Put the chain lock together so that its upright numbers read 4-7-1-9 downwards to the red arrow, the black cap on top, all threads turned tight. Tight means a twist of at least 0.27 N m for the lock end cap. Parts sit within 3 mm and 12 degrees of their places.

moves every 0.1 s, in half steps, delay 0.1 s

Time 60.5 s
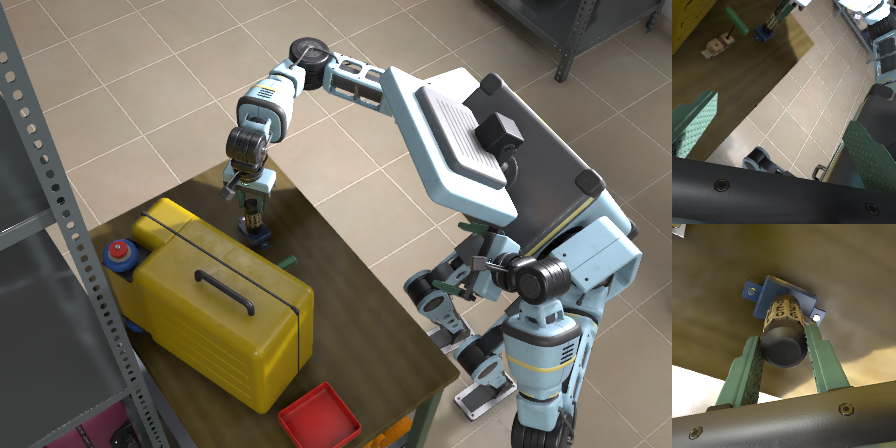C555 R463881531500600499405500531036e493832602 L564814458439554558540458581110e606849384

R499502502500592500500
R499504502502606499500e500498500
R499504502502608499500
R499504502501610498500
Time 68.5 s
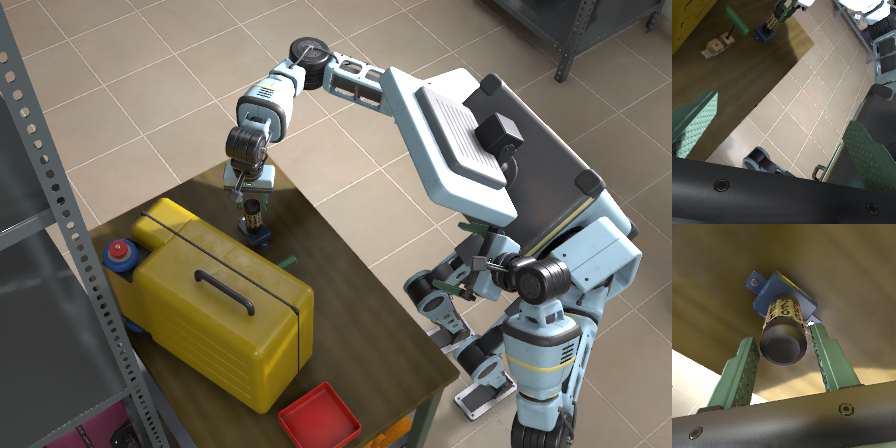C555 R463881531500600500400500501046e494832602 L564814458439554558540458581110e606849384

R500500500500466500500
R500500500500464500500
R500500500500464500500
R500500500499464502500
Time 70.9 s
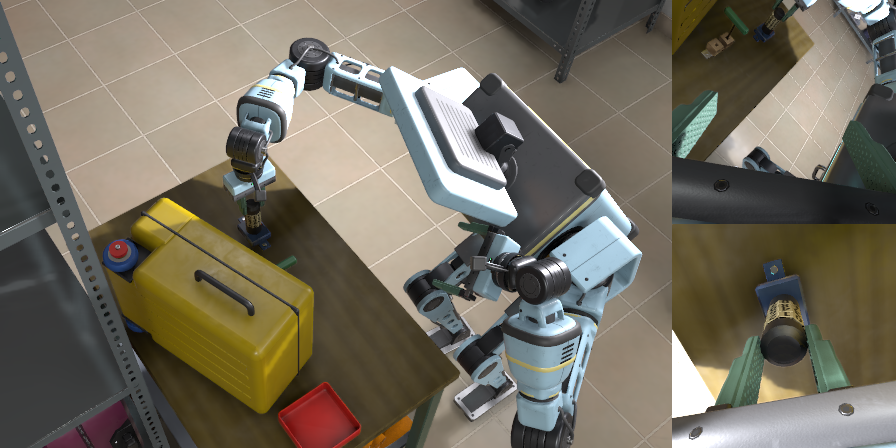C555 R463882531500600499412499452037e494832602 L564814458439554558540458581110e606849384

R500500500503610497500e500496500
R500500500501606496500
R500500500501578498500
R500500500501552498500
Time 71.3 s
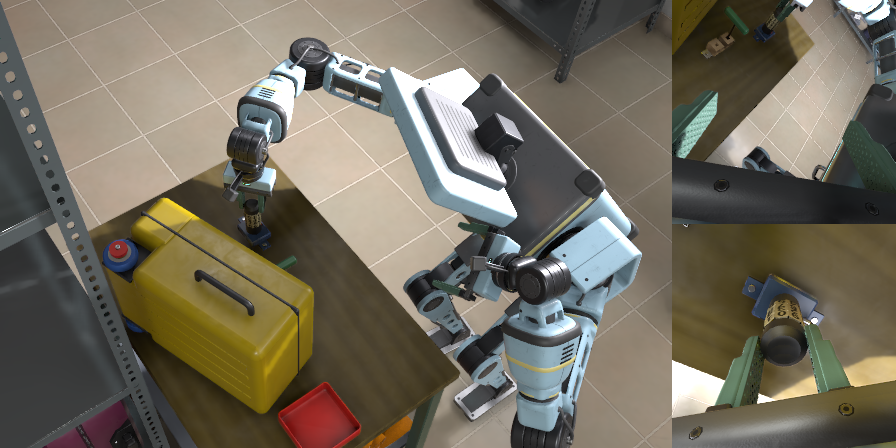C555 R463882531499600499402499521037e494832602 L564814458439554558540458581110e606849384

R500500500501538498500
R500500500501536498500
R500500500501536498500
R500500500499536498500e501496502
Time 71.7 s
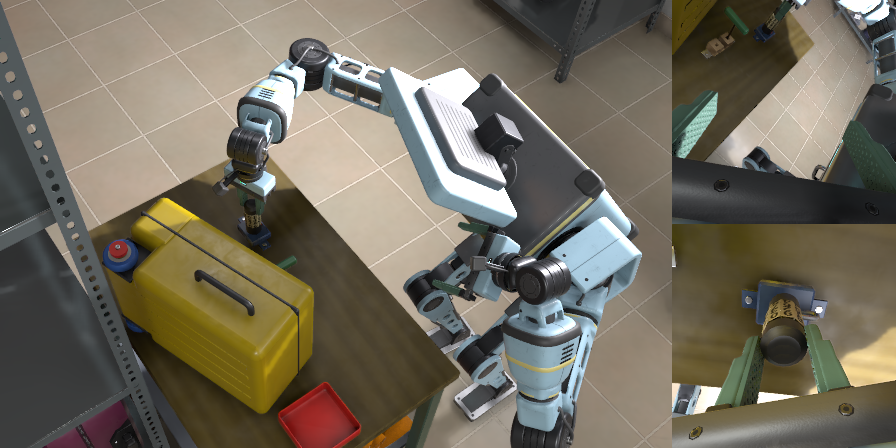C555 R463882531499600500417499556037e493832602 L564814458439554558540458581110e606849384

R500500500498536499500
R500500500500536500500
R500500500501536498500
R500500500501536498500
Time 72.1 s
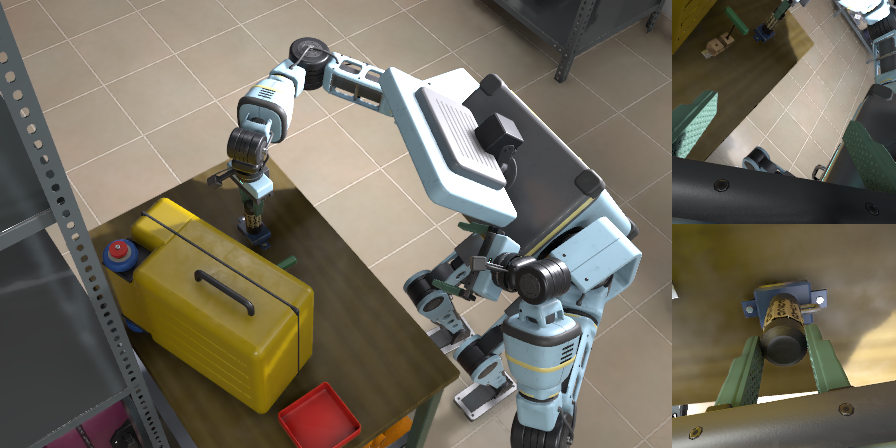C555 R463882531499600500436500577037e493832602 L564814458439554558540458581110e606849384

R500500500500536500500
R500500500500540500500
R500500500500566500500e501496502
R500500500500594500500
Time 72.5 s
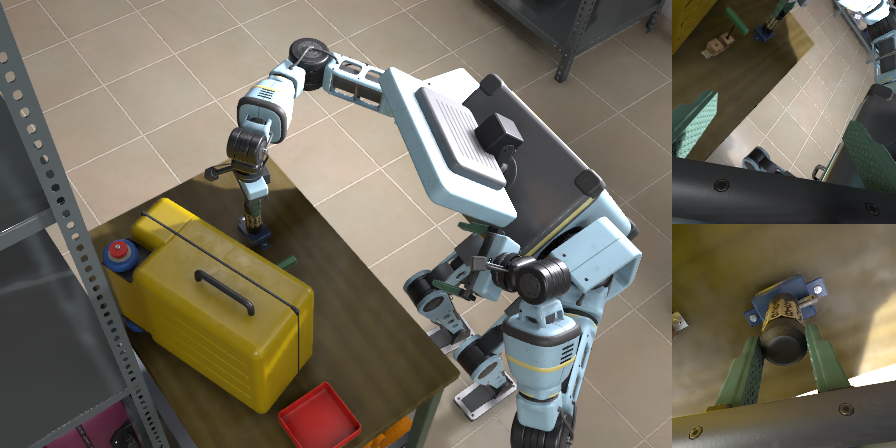C555 R463882531499600500457500590037e493832602 L564814458439554558540458581110e606849384

R500500500500606500500
R499500502501610498500e501494502
R499500502501610498500
R499500502502610501500
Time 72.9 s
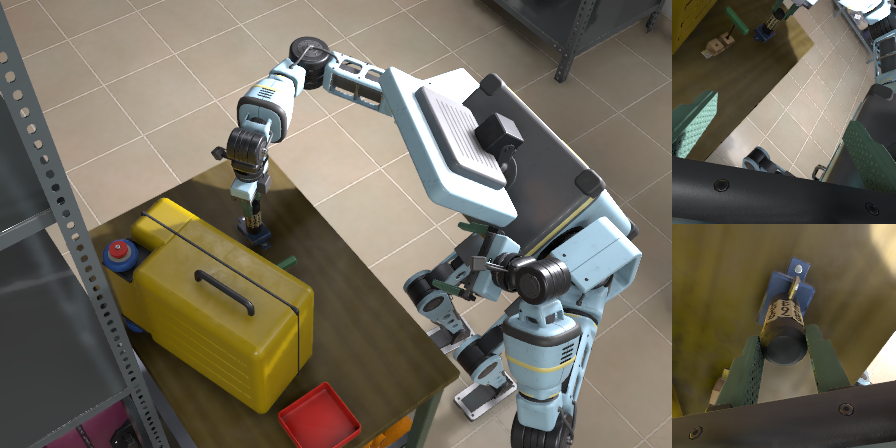C555 R463882531500600500541500591037e494831602 L564814458439554558540458581110e606849384

R500500500502610499500
R500500500502594499510
R499500502501516498500e500496500
R500500500500434500500
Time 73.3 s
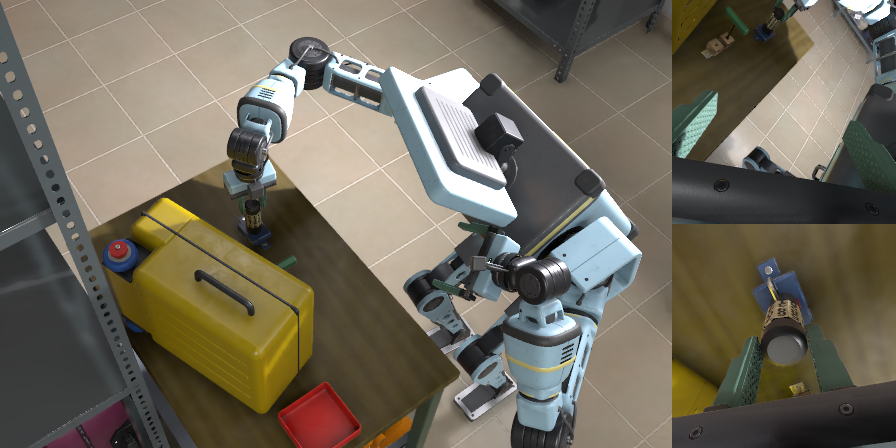C555 R463882531499600500590501543046e493831602 L564814458439554558540458581110e606849384

R500498500500398500500
R500500500500390500500e500500500
R500500500500390500500
R500500500499392502500
